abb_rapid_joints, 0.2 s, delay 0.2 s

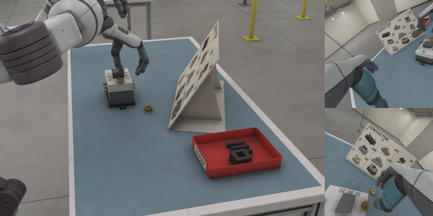R joints 145 10 -91 106 72 -88 92, 655 217 157, 0 0 -100, 100 8 0, 39, tips 21 28 153, 34 87 155, 9 88 154. L joints 24 71 64 115 84 -107 8, 465 627 240, 0 0 -100, -100 0 0, 119, tips 21 14 152, 30 -130 154, 6 -130 154. Torso joints 289. Base. Camera 949 -972 676, -13 86 -49, 99 15 0
T_ROB_R: MoveAbsJ [144.6,9.6,-90.8,105.6,71.6,-88.3,92.1], vmax, fine, tool0;
T_ROB_R: g_MoveTo 39.5;
T_ROB_R: Set_thumb [20.5,27.9,153.0];
T_ROB_R: Set_index [33.7,87.5,154.7];
T_ROB_R: Set_middle [9.4,88.1,154.3];
T_ROB_L: MoveAbsJ [24.2,70.5,63.5,115.4,83.9,-107.2,8.2], vmax, fine, tool0;
T_ROB_L: g_MoveTo 119.0;
T_ROB_L: Set_thumb [21.4,13.5,151.9];
T_ROB_L: Set_index [29.9,-129.6,153.6];
T_ROB_L: Set_middle [5.8,-130.1,154.5];
Set_torso [288.6];
Set_base [0.0,0.0,0.0];

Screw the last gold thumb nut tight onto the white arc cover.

T_ROB_R: MoveAbsJ [141.9,14.9,-89.9,104.4,71.5,-76.0,71.1], vmax, fine, tool0;
T_ROB_R: g_MoveTo 39.3;
T_ROB_R: Set_thumb [20.4,27.6,153.2];
T_ROB_R: Set_index [34.4,87.1,154.1];
T_ROB_R: Set_middle [8.8,88.7,154.4];
Set_base [0.1,0.0,0.0];
